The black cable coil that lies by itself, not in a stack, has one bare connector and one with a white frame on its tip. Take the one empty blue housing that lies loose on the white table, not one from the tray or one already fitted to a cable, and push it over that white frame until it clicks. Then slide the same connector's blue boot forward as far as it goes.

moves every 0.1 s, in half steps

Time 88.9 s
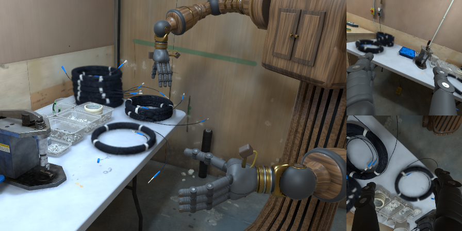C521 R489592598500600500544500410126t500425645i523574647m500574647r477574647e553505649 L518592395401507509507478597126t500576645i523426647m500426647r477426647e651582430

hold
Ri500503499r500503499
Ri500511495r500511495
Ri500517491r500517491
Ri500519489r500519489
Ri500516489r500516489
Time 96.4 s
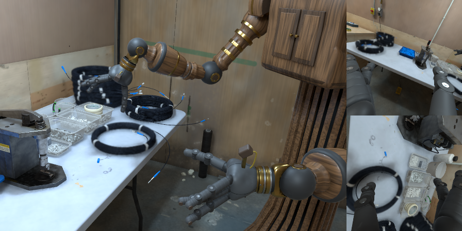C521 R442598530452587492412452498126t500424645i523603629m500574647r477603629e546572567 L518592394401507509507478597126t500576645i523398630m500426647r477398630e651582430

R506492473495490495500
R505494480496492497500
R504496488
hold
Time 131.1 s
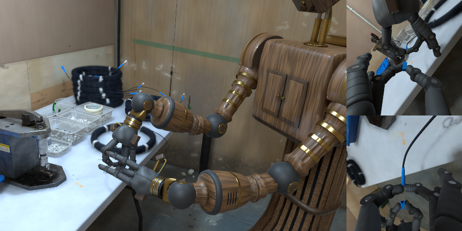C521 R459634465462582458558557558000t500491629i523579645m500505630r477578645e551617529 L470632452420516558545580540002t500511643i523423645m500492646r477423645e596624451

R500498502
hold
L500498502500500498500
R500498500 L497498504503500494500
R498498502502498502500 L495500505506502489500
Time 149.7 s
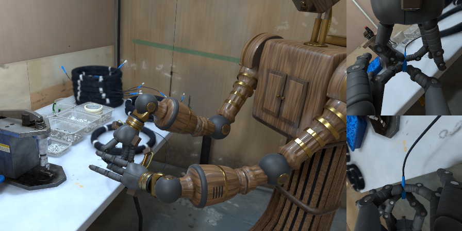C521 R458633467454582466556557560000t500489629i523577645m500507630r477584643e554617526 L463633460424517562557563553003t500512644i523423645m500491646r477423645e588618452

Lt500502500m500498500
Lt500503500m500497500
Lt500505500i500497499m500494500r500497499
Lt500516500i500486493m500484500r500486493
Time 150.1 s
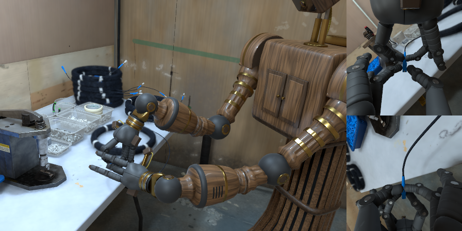C521 R458633467454582466556557560000t500489629i523577645m500507630r477584643e554617526 L463633461424517562557563553010t500516644i523422645m500487646r477422645e588618452

Li500481489m500485500r500481489
Lt500510500i500485490r500485490
Li500490492r500490492
Li500493494r500493494
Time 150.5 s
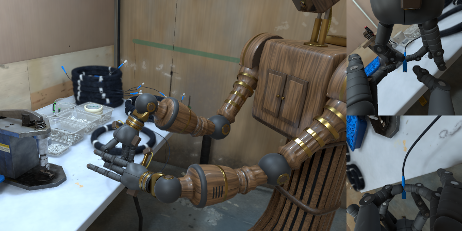C521 R458633467454582466556557560000t500489629i523577645m500507630r477584643e554617526 L463633461424517562557563553038t500529644i523405635m500473646r477405635e588618452

Li500492493
Li500494495r500494495
Lt500501500
Li500497497r500496496
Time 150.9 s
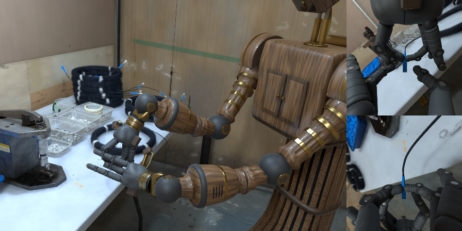C521 R458633467454582466556557560000t500489629i523577645m500507630r477584643e554617526 L463633461424517562557563553039t500529644i523399631m500473646r477399631e588618452

Lr500498498
R499498504 L504498497
R487494518 L508498487498500502500i500497497r500497497
R483492538502498502500 L513500478496498501500
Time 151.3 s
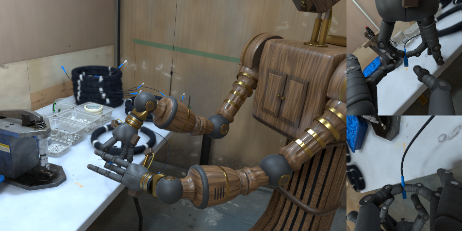C521 R456632470454582466556557561000t500489629i523577645m500507630r477584643e553617527 L464632458423517562556564552039t500530644i523400631m500472646r477400631e589618452

R498488558509488507500 L521500466494498503500
R523486572515476510500 L528502457492498503500
R549486571518468513500 L537498449489498505500
R566486567522462515500 L544498445487498504500
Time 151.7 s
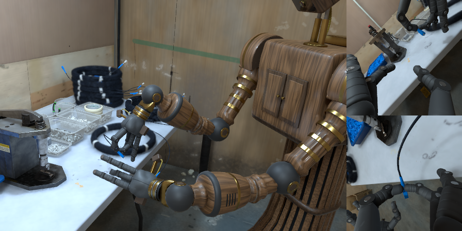C521 R463629485453582467537552577000t500489628i523577645m500507631r477584643e556624535 L471633448422519559553570548039t500530644i523399631m500472646r477400631e594622448

R572486564524460517500 L546498446487498504500
R572486564526460518500t500506497m500488492 L543496449487498504500
R572488566526460518500 L538496461488498502500
R570488568524460515500 L532498470490500503500
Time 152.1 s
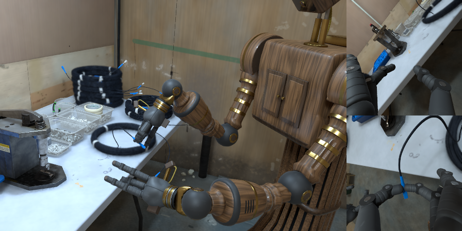C521 R479626499452581467504539592000t500489628i523577645m500507631r477584643e567632543 L480632438420523556551575542039t500530644i523399631m500472646r477400631e603626443

R561488569526460516500 L525496479494500503500
R549490569526460516500 L518496488496500501500
R529494572528462514500
R508496574529462512500
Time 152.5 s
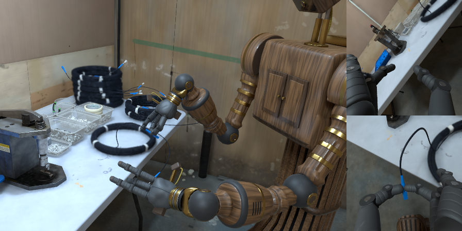C521 R488624515451582470472518594000t500489628i523577645m500507631r477584643e571637557 L483632436420524555550577539039t500530644i523399631m500472646r477400631e606628441

R494498576529460510500
R490496577531462510500 L500500500
R495492578531462508500
R500490575531462506500
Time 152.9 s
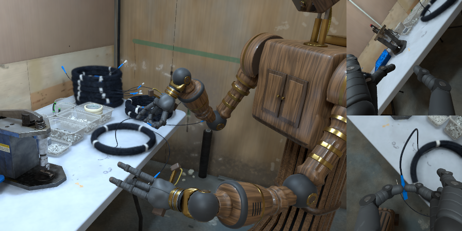C521 R487623532454585475444493582000t500489629i523577645m500507631r477584643e561634585 L483632435420524555550577539039t500530644i523399631m500472646r477400631e606628441

R504488573532462504500
R508484572532462502500
R511484570532464500500
R509486566532464500500
